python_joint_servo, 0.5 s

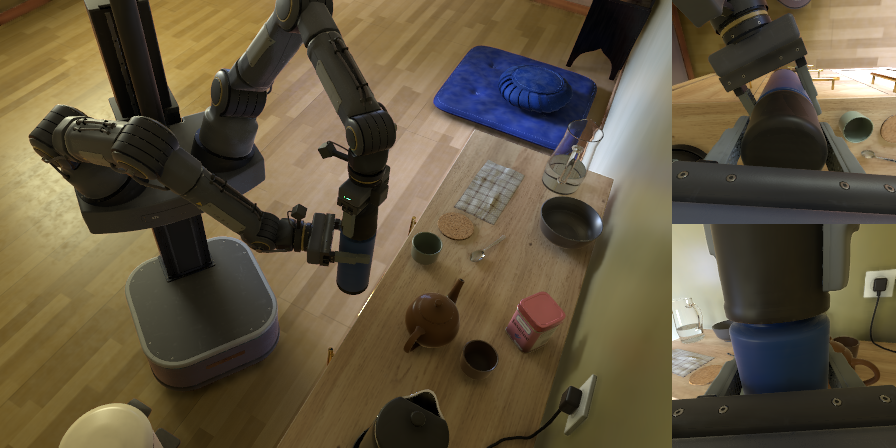R joints -32 76 6 84 -23 -52 -9, 540 300 181, 56 83 0, 83 -56 0, 72. L joints -2 30 -4 76 -19 75 29, 530 284 259, -1 0 -100, -44 90 0, 72. Torso joints 536. Camera 1129 -126 1062, -57 34 -75, 46 89 5
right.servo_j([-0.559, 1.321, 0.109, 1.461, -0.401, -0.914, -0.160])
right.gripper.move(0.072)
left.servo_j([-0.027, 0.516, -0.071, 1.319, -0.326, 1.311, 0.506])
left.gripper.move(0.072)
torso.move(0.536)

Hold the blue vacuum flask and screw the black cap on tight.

right.servo_j([-0.518, 1.316, 0.116, 1.435, -0.579, -0.870, -0.052])
right.gripper.move(0.062)
left.servo_j([0.130, 0.518, 0.170, 1.329, -0.447, 1.331, -0.527])
left.gripper.move(0.062)
